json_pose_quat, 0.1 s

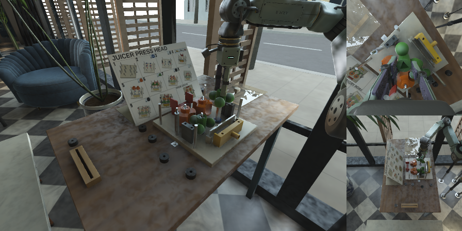R 588 -33 166, 0 0 -100, -74 67 0, 34. Base. Camera 273 478 422, 64 -55 -54, -66 -75 -1
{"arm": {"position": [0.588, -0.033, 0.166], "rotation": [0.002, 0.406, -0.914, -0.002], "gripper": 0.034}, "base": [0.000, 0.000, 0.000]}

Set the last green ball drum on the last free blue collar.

{"arm": {"position": [0.588, -0.033, 0.161], "rotation": [0.001, 0.406, -0.914, -0.001], "gripper": 0.024}}
